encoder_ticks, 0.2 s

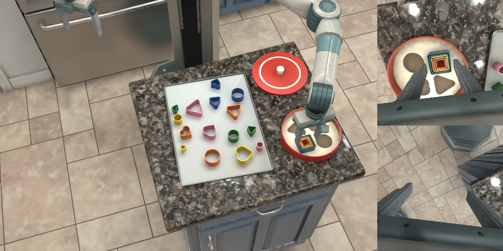R joints 103 50 -83 126 107 -98 77, 469 -229 235, 0 0 -100, 0 100 0, 128. L joints 78 69 -77 66 -95 89 31, 588 685 63, 0 0 -100, 57 -82 0, 62. Torso joints 763. Base. Camera 1483 633 1481, -49 -22 -84, -33 94 -6
3222,2617,1099,3477,3262,929,2928,128,2930,2837,1169,2801,972,3057,2406,62,763,0,0,2048

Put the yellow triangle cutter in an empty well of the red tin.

3222,2617,1099,3477,3261,929,2928,128,2954,2830,1174,2830,969,3089,2441,28,764,0,0,2048
